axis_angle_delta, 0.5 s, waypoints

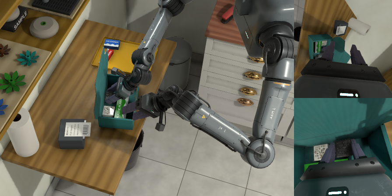R 611 -53 28, 65 -17 -74, -25 -97 0, 51. L 551 230 273, 72 -25 -64, 67 0 75, 51. Base. Camera 652 1197 1620, -10 -60 -79, -99 15 1

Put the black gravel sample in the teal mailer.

right position: 0.0 0.0 -0.3; rotation: 0.55 0.24 0.80 0.2; gripper: 6.3
left position: 0.0 0.0 0.0
base: 0.0 0.0 0.0
